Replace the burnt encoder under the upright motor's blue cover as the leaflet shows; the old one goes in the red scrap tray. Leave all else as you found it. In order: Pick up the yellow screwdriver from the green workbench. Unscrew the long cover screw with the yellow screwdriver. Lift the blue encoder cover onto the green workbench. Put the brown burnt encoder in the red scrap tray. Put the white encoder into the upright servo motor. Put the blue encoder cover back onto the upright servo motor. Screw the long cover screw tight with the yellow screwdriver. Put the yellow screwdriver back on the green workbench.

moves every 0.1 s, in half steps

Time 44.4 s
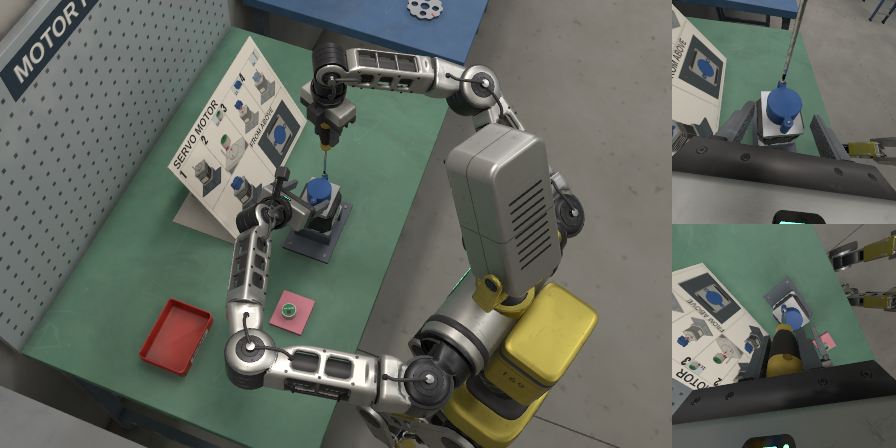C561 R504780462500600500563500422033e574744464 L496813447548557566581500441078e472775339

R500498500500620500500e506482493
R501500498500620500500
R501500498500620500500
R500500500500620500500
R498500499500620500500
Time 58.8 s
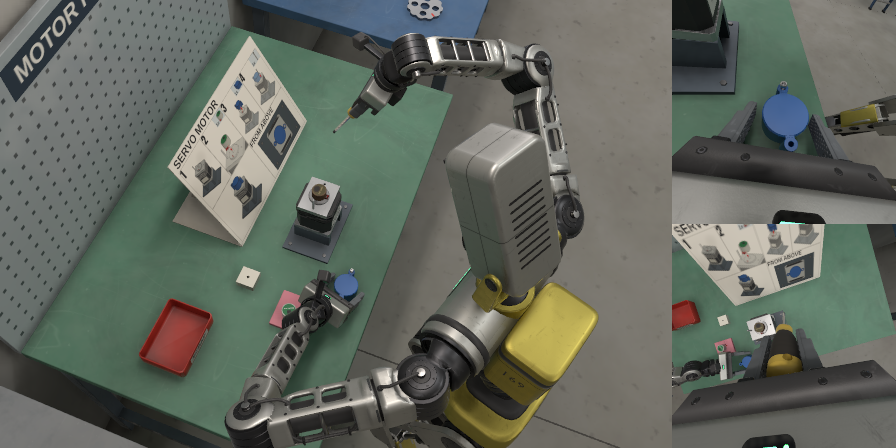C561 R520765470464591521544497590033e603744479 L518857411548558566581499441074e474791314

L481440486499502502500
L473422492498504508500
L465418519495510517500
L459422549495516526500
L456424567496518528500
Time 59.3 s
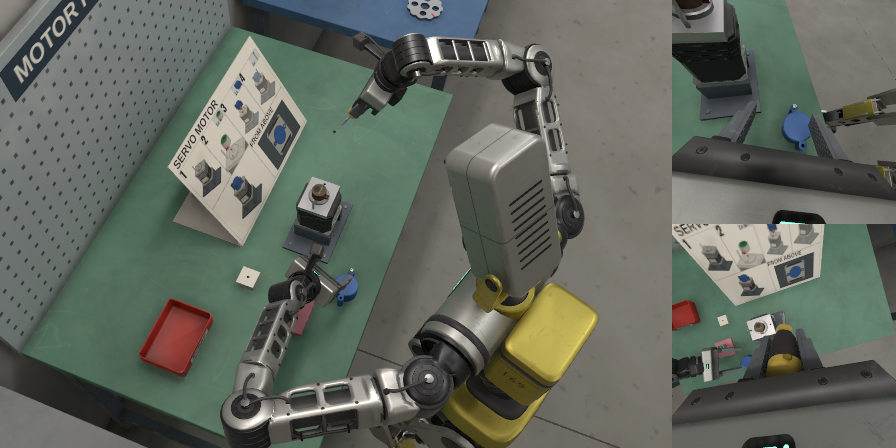C561 R520765470464591521544497590033e603744479 L509836416545566560575509434074e473778314

L457420569500518529500e492444564
L464414569509518521500e496458551
L470410568515516513493
L471418573509508498500
L473430580499502489486
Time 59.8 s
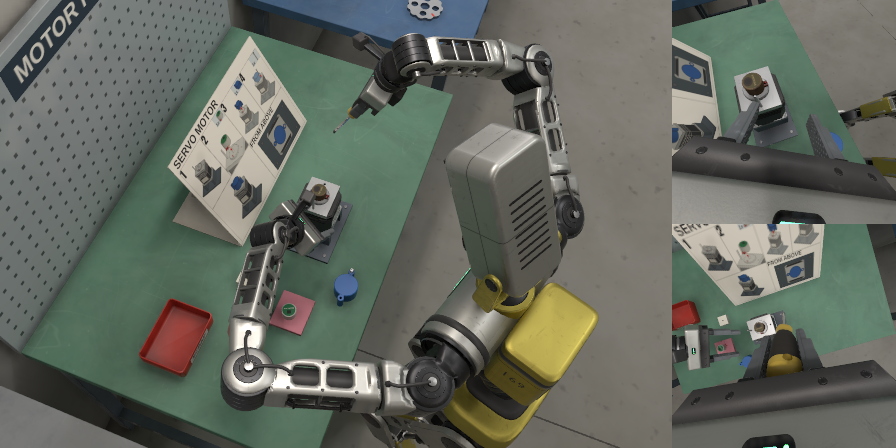C561 R520765470464591521544497590033e603744479 L501814435545567559565521427058e472769329

L478456579486494484500
L482476570476490483497
L486488550479490488500
L491492531486492492500
L496496515
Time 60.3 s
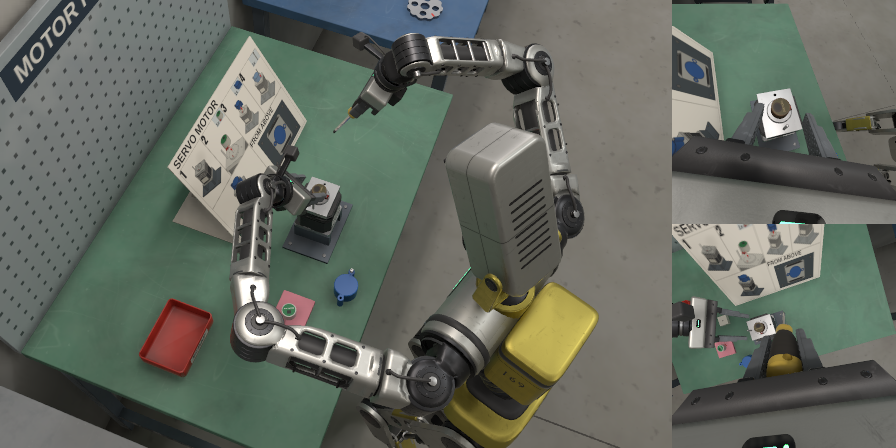C561 R520765470464591521544497590033e603744479 L497809449550571550571501429054e475767349

L498498508497498497500
hold
hold
hold
L505516505501500502497
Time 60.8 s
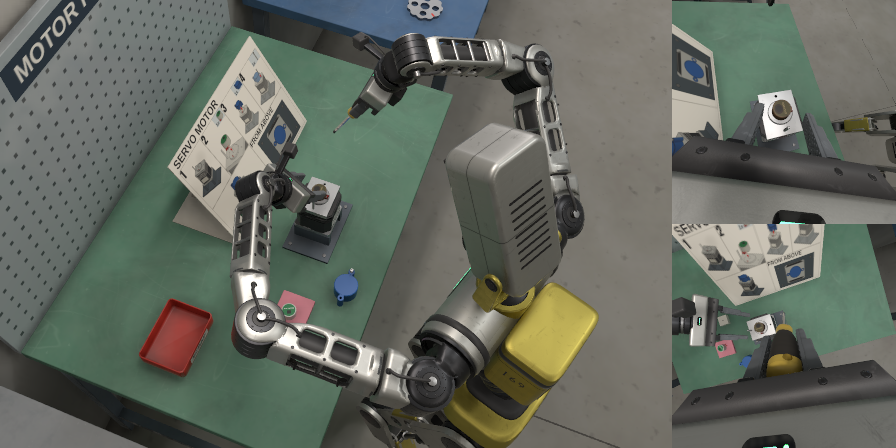C561 R520765470464591521544497590033e603744479 L497809450550571550571500430053e475767350

L511532513501500502496
L518544518
L517542519
L516534517
L513524514
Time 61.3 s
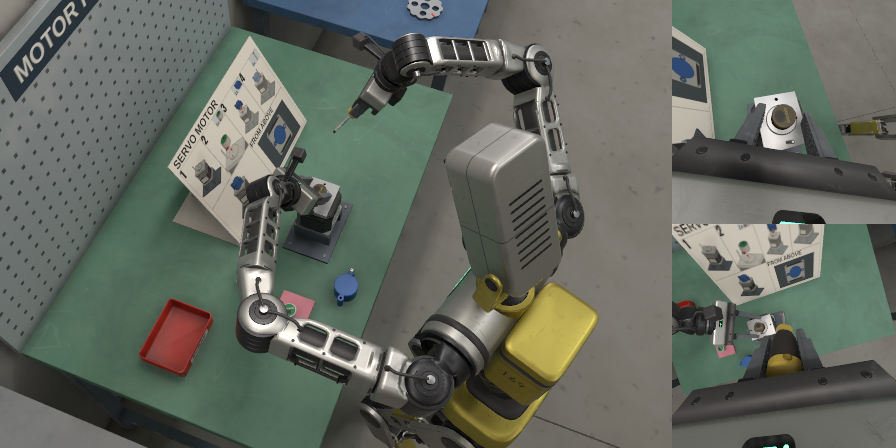C561 R520765470464591521544497590033e603744479 L501819454549571550571501430050e476771354

hold
hold
hold
L500500500500500500460
L500500500500500500460
L500500500500500500460
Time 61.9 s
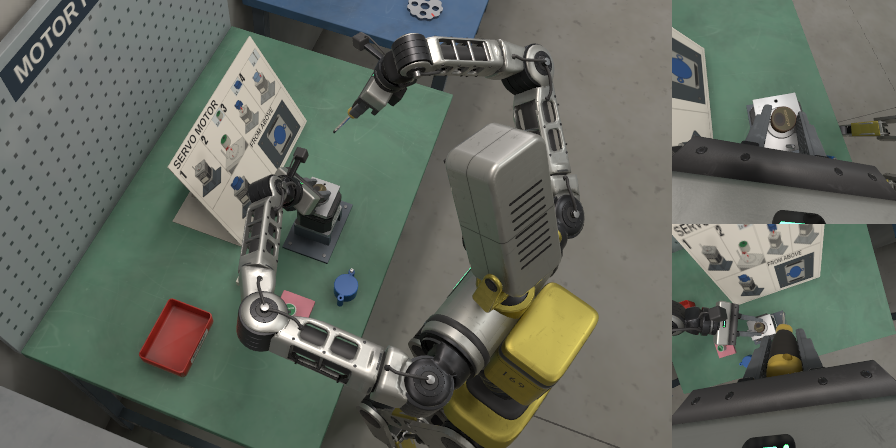C561 R520765470464591521544497590033e603744479 L502820455549571550571501430033e477772355

L500500500500498500490
L500500500500500500490
L500500500500500500490
hold
hold
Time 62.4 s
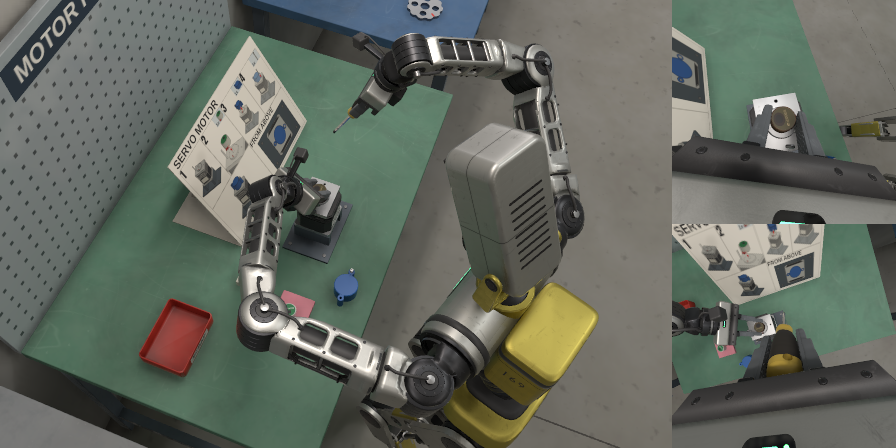C561 R520765470464591521544497590033e603744479 L502820455549571551571501430033e476772355

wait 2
L500488500
L500472500e502476499
L500450500e503468497
L498438499e504468495
L488438492500494500500
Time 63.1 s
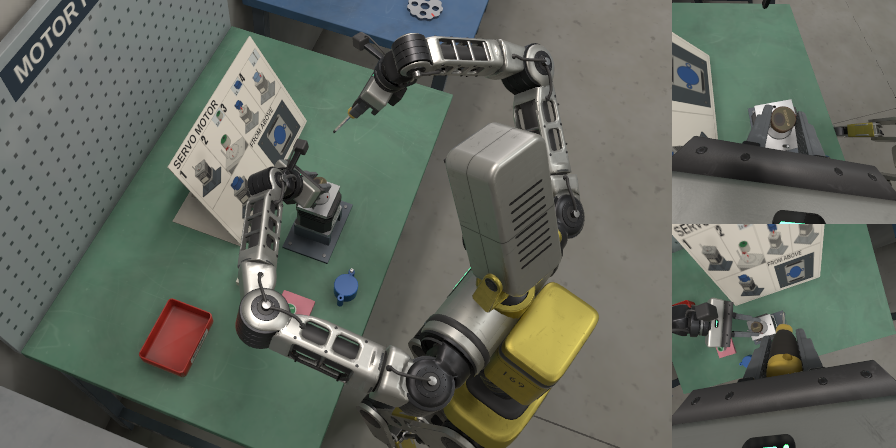C561 R520765470464591521544497590033e603744479 L502810455549571551571501430033e477767355

L476452481500486500500
L455482462500472500500
L435512444500458500500
L420528431501450498500
L411534425500446500500e495482401
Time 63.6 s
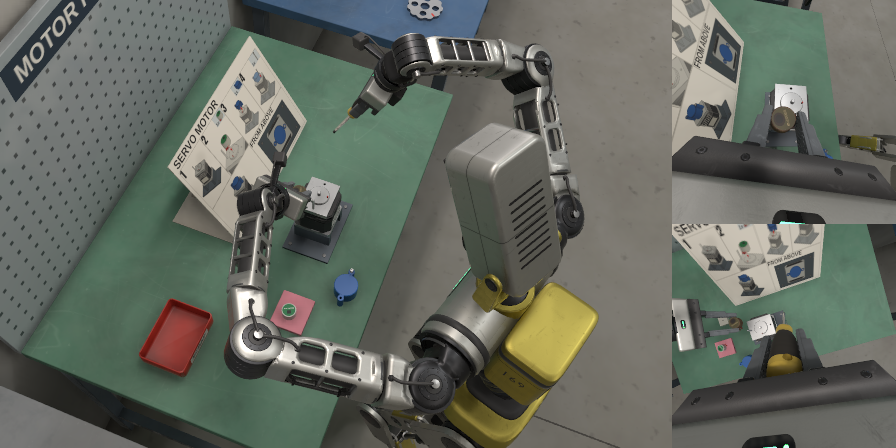C561 R520765470464591521544497590033e603744479 L488807443532571563589501454033e474761337

L408536422500444500500e504478407
L408536420500444500500e511474418
L409536418498444499500e513482427
L409536418498444499500e511500432
L409536418498444499500e507526431
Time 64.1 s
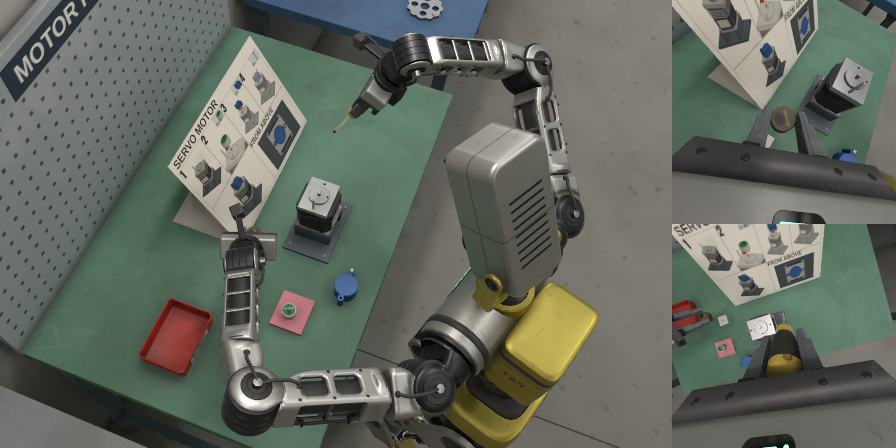C561 R520765470464591521544497590033e603744479 L463817422497571571600500504033e476757315

L409536418500444500500e507548433
L408536415500442500500e508558436
L406536413499442502500
L406534413499442502500
L408534414500442500500
